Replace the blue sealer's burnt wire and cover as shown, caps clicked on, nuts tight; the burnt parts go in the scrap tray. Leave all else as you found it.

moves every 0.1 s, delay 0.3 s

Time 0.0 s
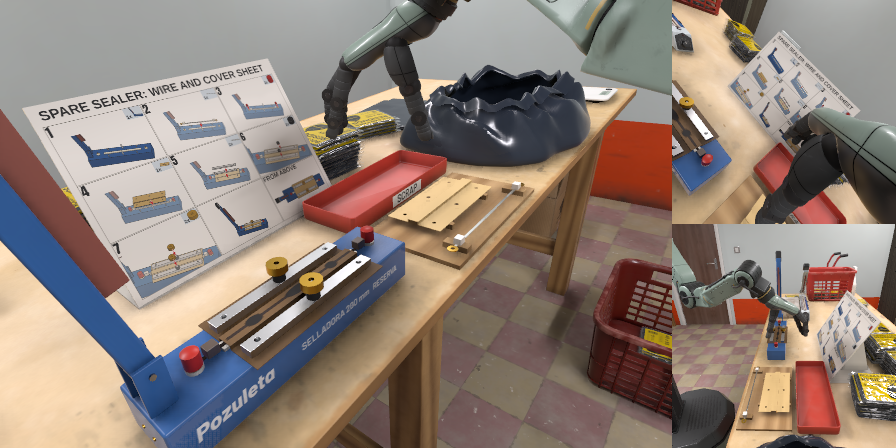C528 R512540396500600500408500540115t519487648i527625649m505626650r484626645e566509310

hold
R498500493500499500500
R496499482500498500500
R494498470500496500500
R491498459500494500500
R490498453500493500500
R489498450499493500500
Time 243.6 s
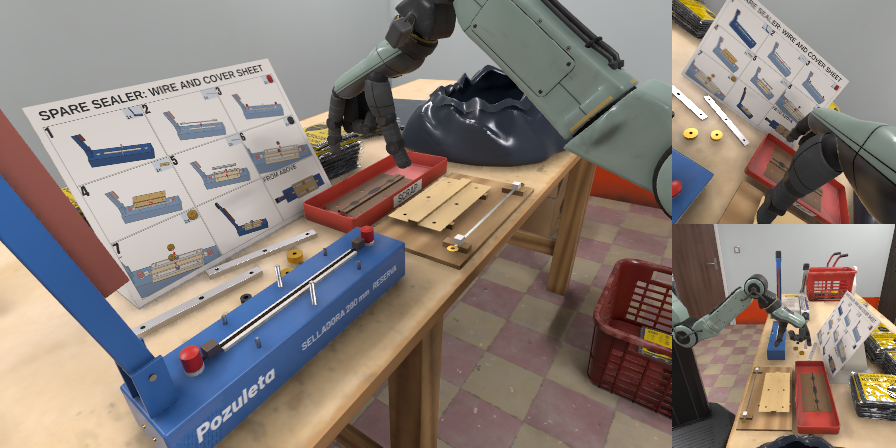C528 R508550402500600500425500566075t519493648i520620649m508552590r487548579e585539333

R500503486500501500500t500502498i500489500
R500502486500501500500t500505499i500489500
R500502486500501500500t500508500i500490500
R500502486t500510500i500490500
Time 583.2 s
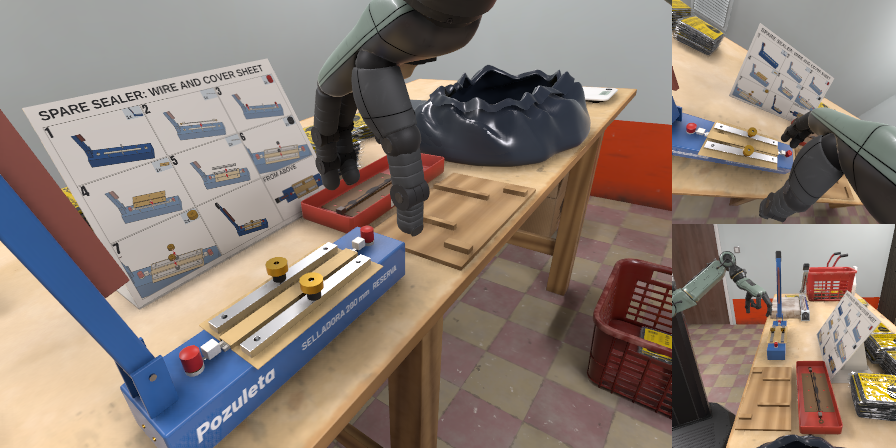C528 R506536334500600500452500588096t519499649i531614650m508613649r487549579e600518300

R513490497500487500500
R509492498499491500500
R504496499499495500500
R501499500
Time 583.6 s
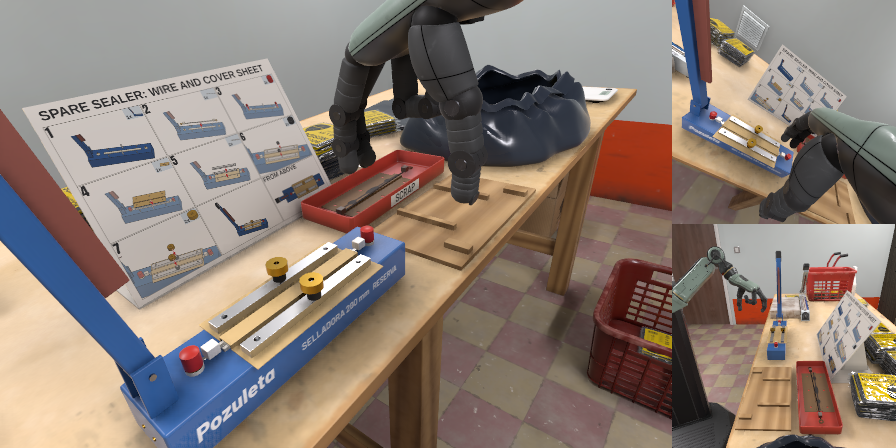C528 R513530332500600501431499573096t519499649i531614650m508613649r487549579e608519300

R500500500
hold
hold
hold
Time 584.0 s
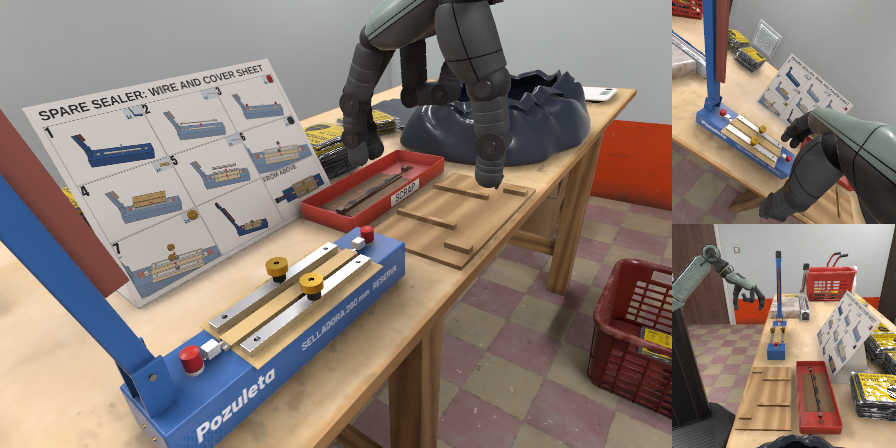C528 R515528332500600500425500566096t519499649i531614650m508613649r487549579e610519300

hold
hold
hold
hold
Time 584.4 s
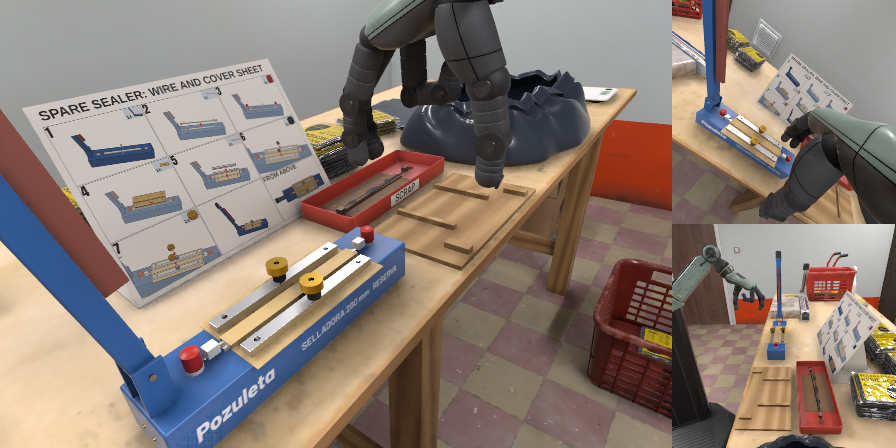C528 R515528332500600500425500566096t519499649i531614650m508613649r487549579e610519300

hold
hold
hold
hold
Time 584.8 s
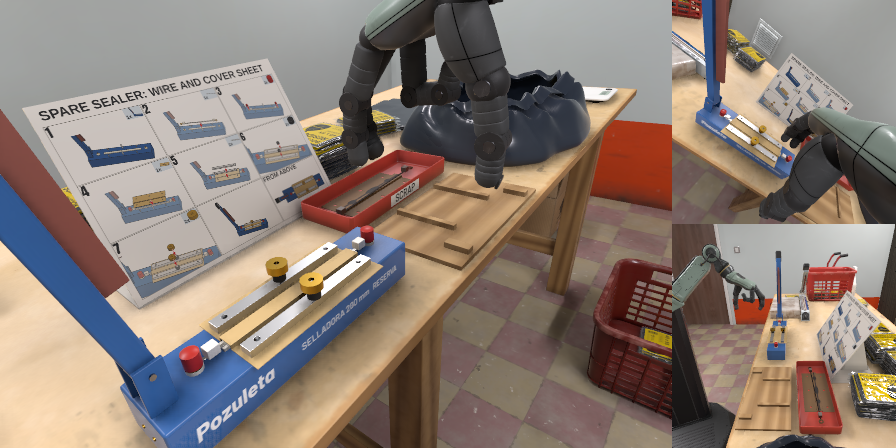C528 R515528332500600500425500566096t519499649i531614650m508613649r487549579e610519300

done
